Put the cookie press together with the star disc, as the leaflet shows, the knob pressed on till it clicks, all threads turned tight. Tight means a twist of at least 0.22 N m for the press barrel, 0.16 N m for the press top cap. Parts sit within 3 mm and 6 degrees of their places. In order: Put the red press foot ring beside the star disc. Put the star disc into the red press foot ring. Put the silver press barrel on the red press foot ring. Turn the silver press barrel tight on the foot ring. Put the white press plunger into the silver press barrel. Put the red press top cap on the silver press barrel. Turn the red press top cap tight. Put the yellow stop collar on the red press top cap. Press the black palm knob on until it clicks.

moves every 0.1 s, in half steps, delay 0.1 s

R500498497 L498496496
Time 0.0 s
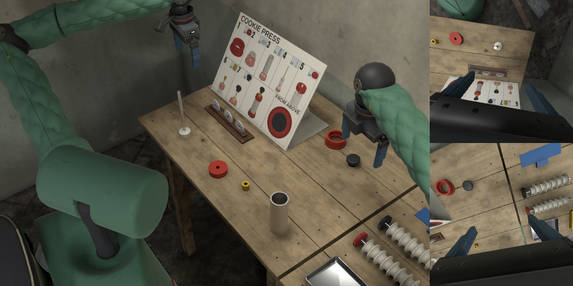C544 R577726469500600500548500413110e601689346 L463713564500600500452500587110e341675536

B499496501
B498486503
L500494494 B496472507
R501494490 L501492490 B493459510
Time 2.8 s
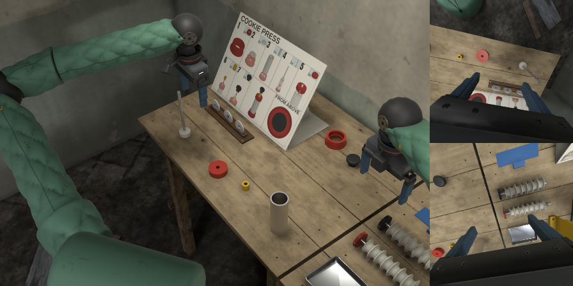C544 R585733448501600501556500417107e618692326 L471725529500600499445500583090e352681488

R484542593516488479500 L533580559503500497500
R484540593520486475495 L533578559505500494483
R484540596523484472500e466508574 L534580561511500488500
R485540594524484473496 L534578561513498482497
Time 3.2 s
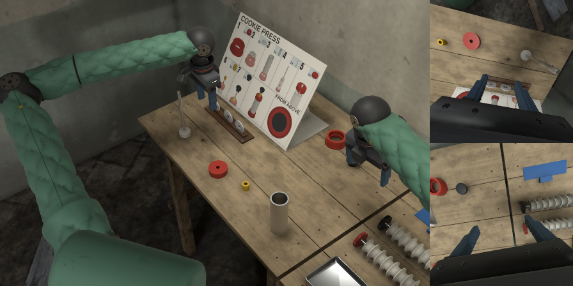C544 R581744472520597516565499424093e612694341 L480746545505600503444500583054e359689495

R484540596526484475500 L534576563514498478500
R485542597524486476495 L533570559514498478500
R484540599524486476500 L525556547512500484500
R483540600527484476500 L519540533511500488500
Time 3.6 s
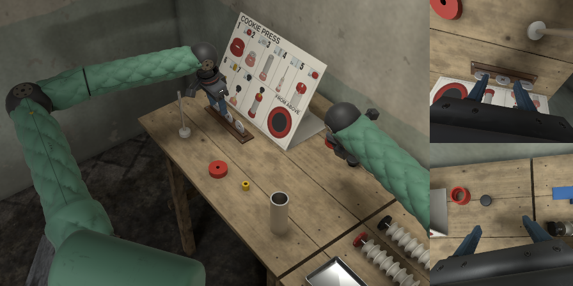C544 R578752491532589532572499430088e605697354 L486759556517598511444501583054e361700498

R482538594526484477500 L512520516507500493500
R482536594527484479500 L505508507505500494500
R482534592527484479500 L500502503
R481534587526486480497
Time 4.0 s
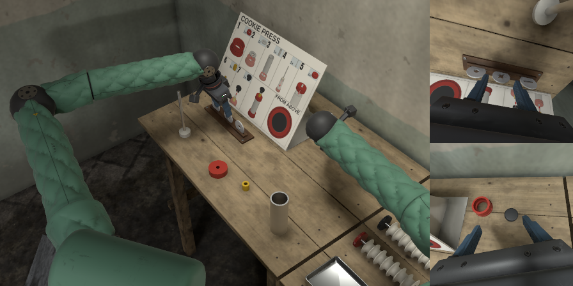C544 R575761512540576551579500439088e597703366 L488763559521597514444500583054e361702499

R487526569522488485500
R491518549517492491497 L496496496
R494508527511494494500
R495500514
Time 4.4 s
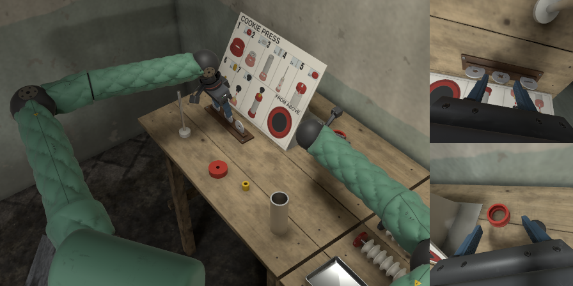C544 R572766524542566563583500444085e593708372 L488763560521597514444500583054e361702499

R497498506504498498500
R497498503 L496496496
hold
R499498499
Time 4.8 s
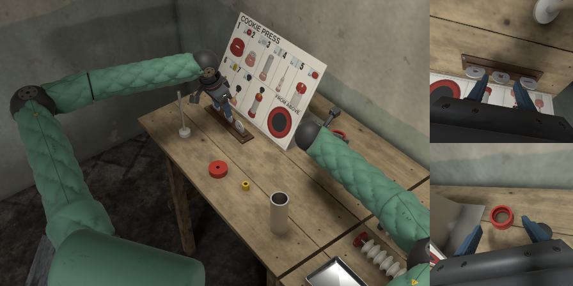C544 R572767526542565564583500445085e592709373 L488764560521597514444500583054e361702499

hold
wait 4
R500494494
hold
R500494494
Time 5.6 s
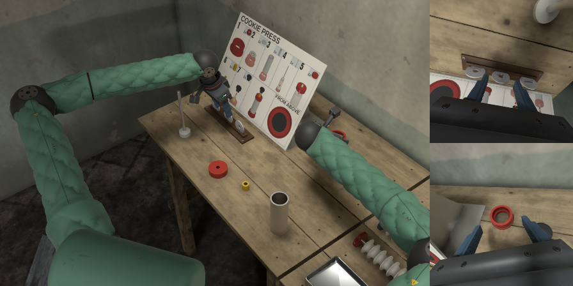C544 R572767525542565564583500445085e593709372 L488764560521597514444500583054e361702499

hold
hold
R501500501 L497504497
R505506507501500499500 L499514499
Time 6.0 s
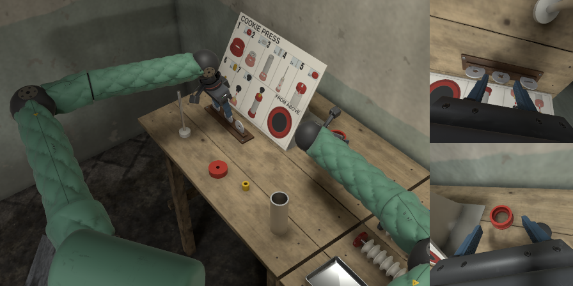C544 R572767525542565564583500445085e592709372 L489764560521597514444500583054e362702499

R511516518 L503528500
R515524525500500500493 L506536503
R518526525 L504532501
R520524523501500499491 L501520499
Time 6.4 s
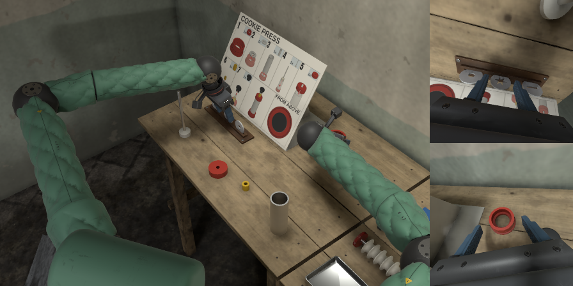C544 R575772530542565564584500445085e590713376 L490772561521597514444500583054e364699500

R514516518 L500506497
R506508511
R503500503
hold
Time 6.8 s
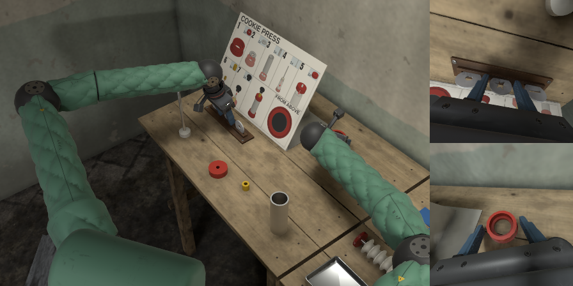C544 R577775534542564564584500445076e588715378 L490773561521597514444500583054e365699500

R501496496500500500460 L496494496501498499488
R500496497500500500460
R500496497500500500460 L496496496500500500500
R500496497500500500490
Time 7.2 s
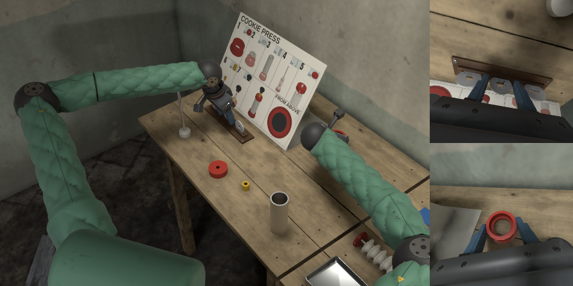C544 R577775534542564564584499445061e588715378 L490773561522596515443500582046e364700500

R500496497501500501490
R500496497501500501490
L496498496500500500495
hold
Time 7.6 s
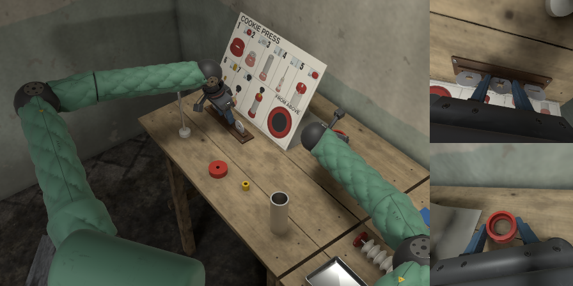C544 R577775534542564564584500445061e588716378 L490773561522596515443500582046e364700500

hold
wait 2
R500484497
R498470496500498500500
R490452491500488500500
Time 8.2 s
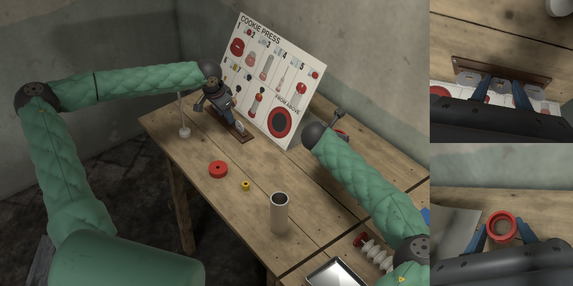C544 R578772534542564564584500445061e588714377 L490773561522597515443500582046e364700500

R478444480500476500500
R463448464500468500500
R452462449500464500500
R443478441500462500500
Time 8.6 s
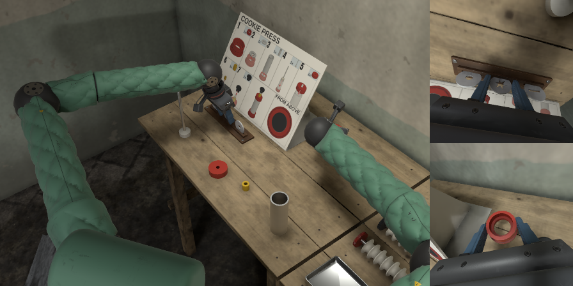C544 R570763527527564572593500464061e596708368 L490773561522596515443500582046e364700500

R440492438500460500500
R437506438500460500500
R439514437500460500500 L496496496
R440520435499460501500 L496486496
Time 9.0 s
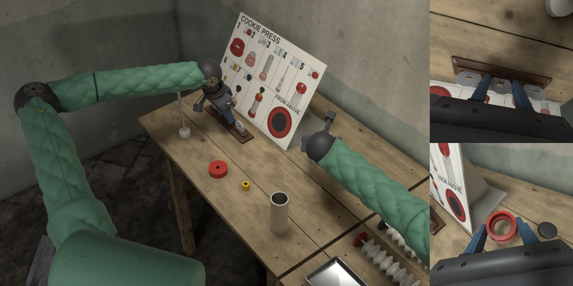C544 R558764514507564577600499492061e604707357 L490773561522596515443500582046e364700500

R440522435499460501500 L497470494499500501500
R439524437500462500500 L498446493495494506500
R441524437500462500500 L501430487492488512500
R446524441500464500500 L511426470487484518500
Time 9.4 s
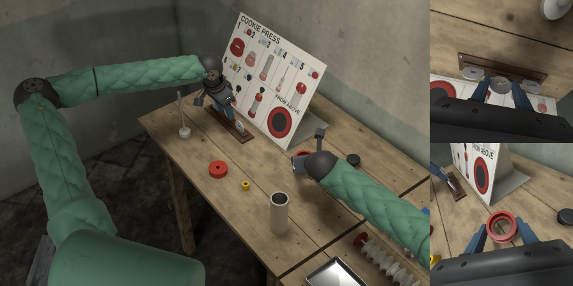C544 R545769501485564575598499521061e610707349 L491763560517598512440500580046e367691500

R455522449500468500500 L522438452483480519500
R467516462499478501500 L535458437481478521500
R479510476499486501500 L544478427478478521500
R487508488 L550492421477478522500
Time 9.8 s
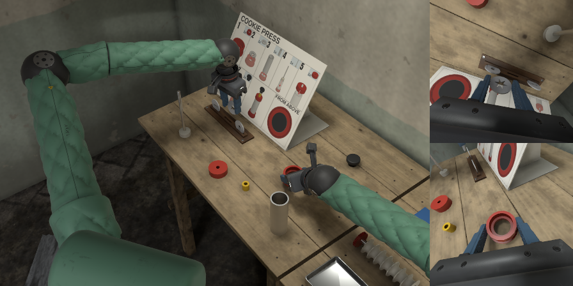C544 R538773493472564571593500537061e612707345 L498755548500600500428500569046e383671500

R494508495 L549502418476478521500
R498506496 L548506420475478518500
R500502497500500500524 L548508420475476515500
L548508420474476514500
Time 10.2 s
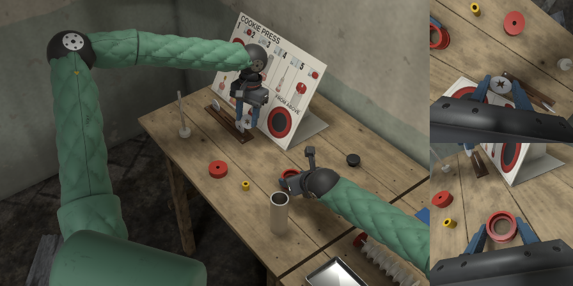C544 R538775493471565571592500538062e612708345 L509757531487597482417500556046e402662501

L552508418474476514500
R497498497 L551510419472478513500
R498496496 L550514421474478511500
R500492492 L550518421472476510500
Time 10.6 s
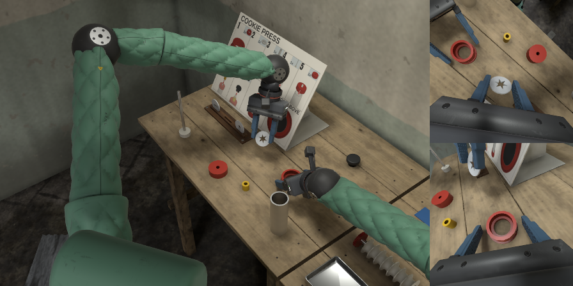C544 R538775492471565571593500538085e612708346 L522761511482589458408500539046e417660502

R503486484 L550518421472476510500
R507476474 L551518422471476509500e572526513
R511468467 L549518428472478507500e558542520
R512468465 L541514440478482504500e542548522
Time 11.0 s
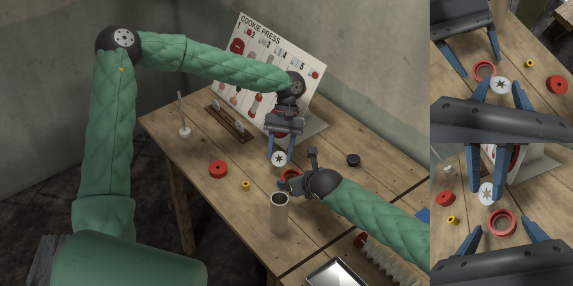C544 R539771488471564571593500538085e614705341 L532765497484578440403499525046e429664505

R508472473 L530510455482484502500e533540517
R506478478 L520504472487488499500e527526508
R505486483 L510502482493494499500e523520507
L505500488497498500500e520514505
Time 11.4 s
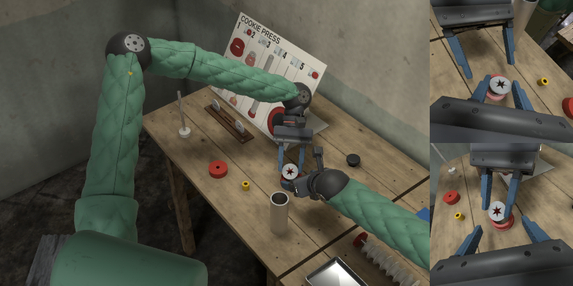C544 R541767484471565571593500538085e616702336 L537767490488572431402500517046e432669506

L503498494497498500500
L500498497
hold
hold
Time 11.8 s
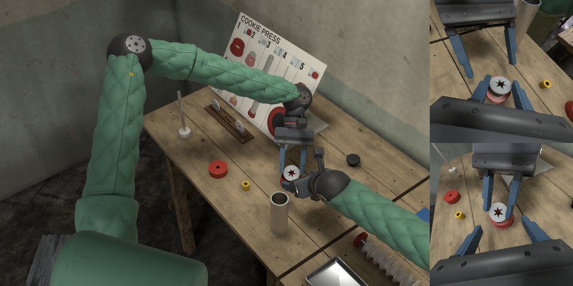C544 R541767483471565571593500538085e616702336 L537767490488571430401500517046e432670507

R498496496 L500496497
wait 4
L498494496
L497492494
hold
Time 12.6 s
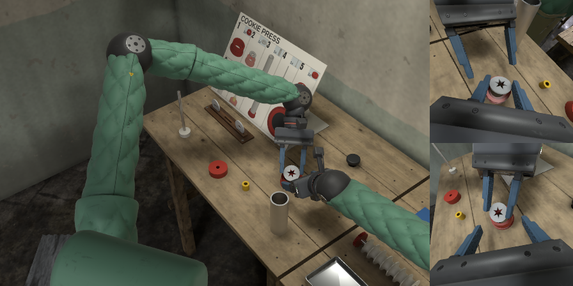C544 R541767483471565571593500538085e616702336 L537767489488571430401500517046e432669507

L500496497
hold
hold
L500498500
L501502501
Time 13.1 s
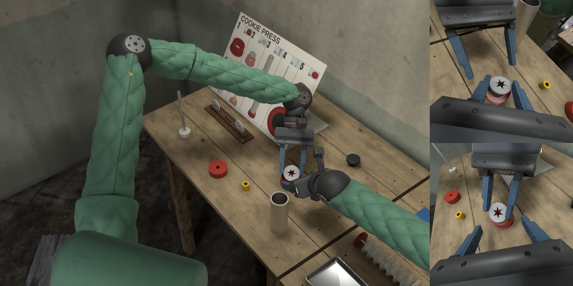C544 R541767483471565571593500538085e616702336 L537767489488571430401500517046e432669507

L501510501
L501514501501500501500
L500512500
L500506497501500499512
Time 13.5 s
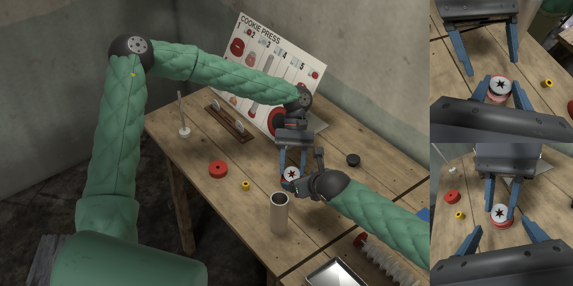C544 R541767483471565571593500538085e616702336 L538770490488571430401500517046e434670507

L500502497
hold
hold
L498494496
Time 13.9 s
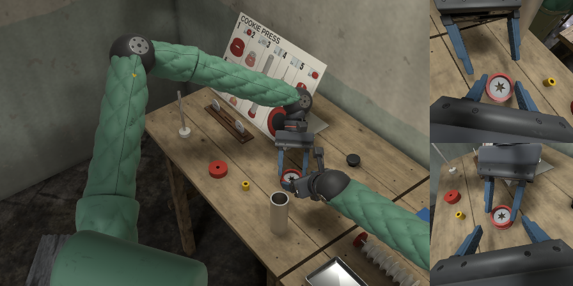C544 R541767483471565571592500538085e616702336 L538771490489571431401500517058e433671507

L498484496
L497468497501502501500
L491450495510506498500
L482436490520512496504
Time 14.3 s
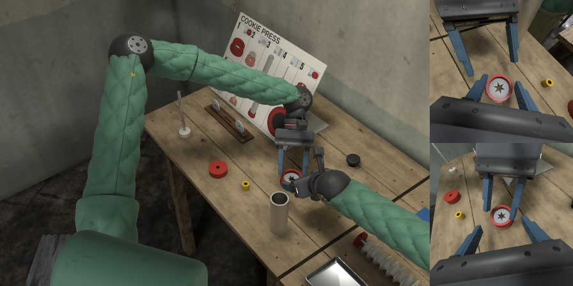C544 R541767483471565571592500538085e616702336 L537765490487573433402500519058e431668506

L466428481527518494500e460476491
L455428473531520493508e446482492
L450432466531520490500
L452436457531520490505
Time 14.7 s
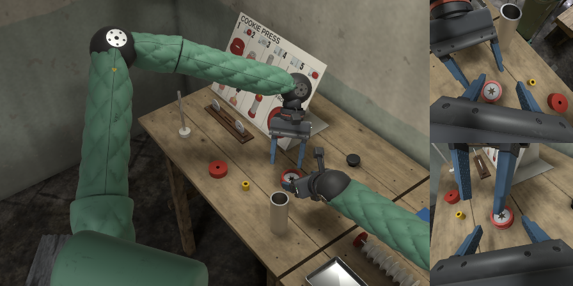C544 R541767483471565571592500538085e616702336 L530752486484585449405501530066e417660502

L456442444531520490500
L461448435529522489505
L472462429528522487500
L485474422528520487500
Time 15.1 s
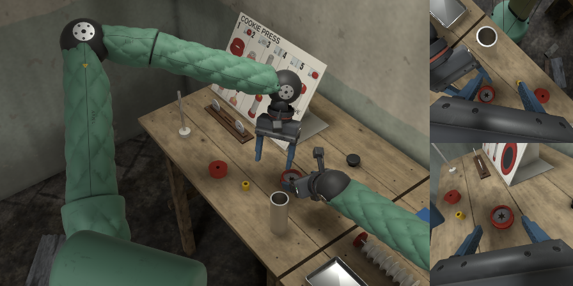C544 R541767483471564571593500538085e616702336 L521741474486595472411500545076e406651496

L503488416528520484500
L514498419525520485500
L518506430521516486500
L517508448515512489500
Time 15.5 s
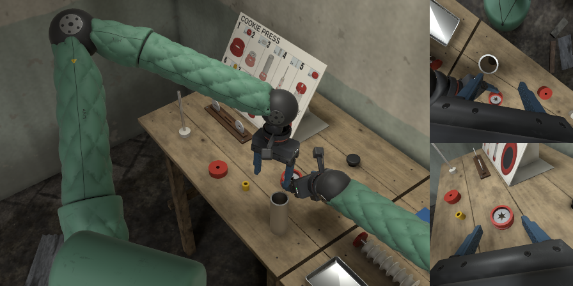C544 R541767483471564571592500538085e616702336 L522740457494600493418500558076e410641489

L512506465510508492500e532490497
L507502480505504494500
L504500490
L501498493501502499500
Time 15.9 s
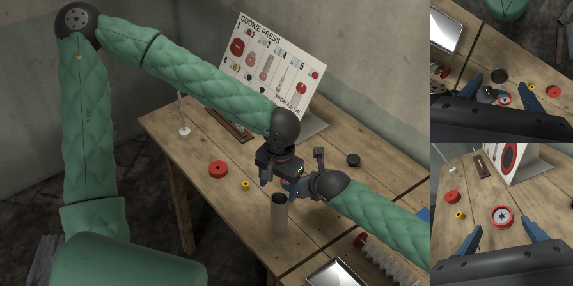C544 R541767483471565571592500538085e616702336 L524742451500600500421500562076e413638488

hold
L500496494
hold
hold
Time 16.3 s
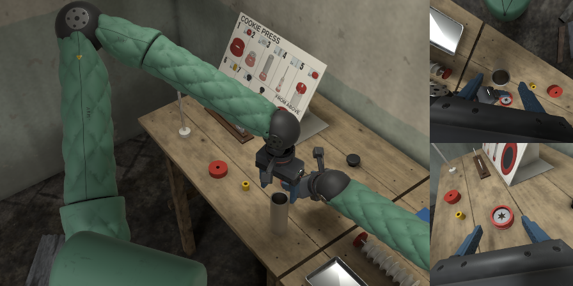C544 R541767483471565571593500538085e616702336 L524742450500600500422500562076e414638488

hold
R497502503 L501506499
R495506509 L504518498500500500493
R492516517 L504536498
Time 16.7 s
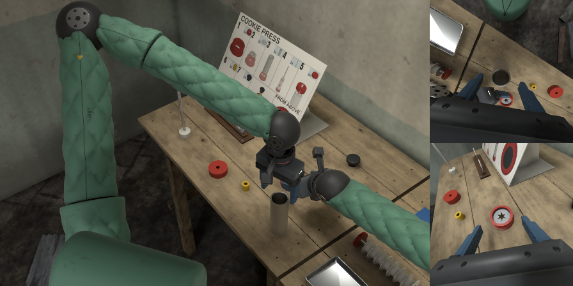C544 R541768484471565571592500538085e615703337 L525744450500600500422500562076e415638488

R489522525501500501494 L501546499500500500488
R486526530 L500542497
R485524529500500500492 L500526497
R488516519 L500510497
